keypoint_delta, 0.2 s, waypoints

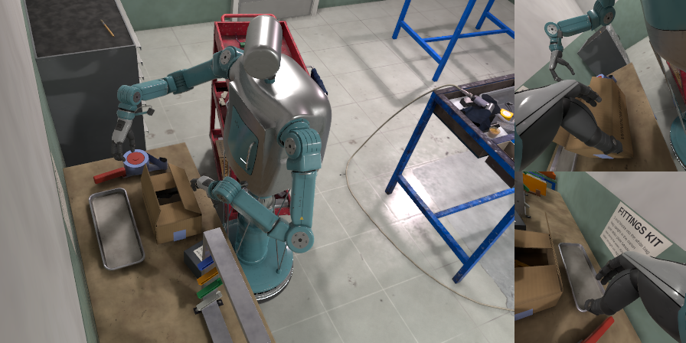R -357 1304 1238, 16 98 -12, -46 -3 -89, 44, tips 15 17 125, 21 76 125, 4 77 126. L -45 1332 1080, -4 99 16, 72 14 -67, 85, tips 15 3 124, 21 -97 125, 4 -97 125. Base. Camera 1526, 8 73 67, 99 -11 0

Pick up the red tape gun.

R489529519503499465467500508t500500500i500500500m500500500 L500500501496499502503500496t500500500i500500500m500500500 B500500500
